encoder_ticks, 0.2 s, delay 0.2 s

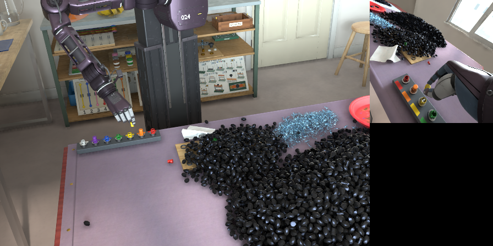R joints 75 105 -128 117 -55 -1 143, 281 -364 89, 5 27 -96, 100 5 6, 3, tips 12 28 105, 13 50 106, 6 37 60, -8 34 54, -18 33 49. Torso joints 664. Base. Camera 1402 -781 733, -76 42 -49, 52 85 -7
2901,3239,596,3376,1417,2041,3679,3,12,28,105,13,50,106,6,37,60,-8,34,54,-18,33,49,664,0,0,2048

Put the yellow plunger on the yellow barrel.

3155,3292,388,3304,1508,2142,3536,1,13,31,104,14,47,105,6,37,60,-8,34,54,-18,33,49,665,0,0,2048
